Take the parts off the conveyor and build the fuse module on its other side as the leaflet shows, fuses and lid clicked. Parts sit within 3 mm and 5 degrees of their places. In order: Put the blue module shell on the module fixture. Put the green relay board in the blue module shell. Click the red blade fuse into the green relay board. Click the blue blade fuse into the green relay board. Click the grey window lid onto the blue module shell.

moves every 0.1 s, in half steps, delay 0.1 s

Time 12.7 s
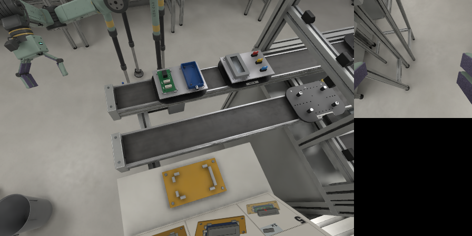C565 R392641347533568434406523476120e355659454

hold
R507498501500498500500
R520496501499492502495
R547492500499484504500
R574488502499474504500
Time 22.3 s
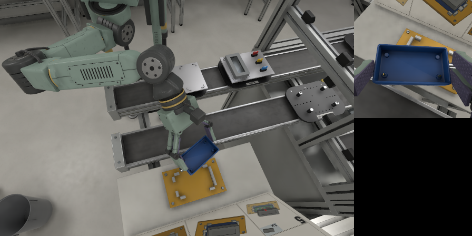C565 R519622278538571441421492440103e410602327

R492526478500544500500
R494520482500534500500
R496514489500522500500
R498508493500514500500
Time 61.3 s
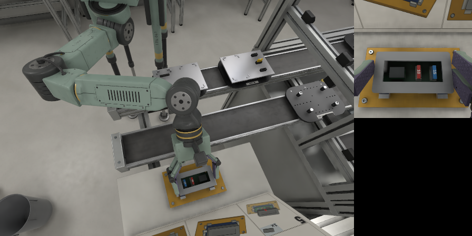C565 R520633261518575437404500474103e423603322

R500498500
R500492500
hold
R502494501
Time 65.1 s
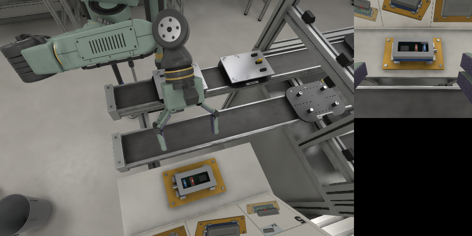C565 R514609283519571432404500474120e416593329

done
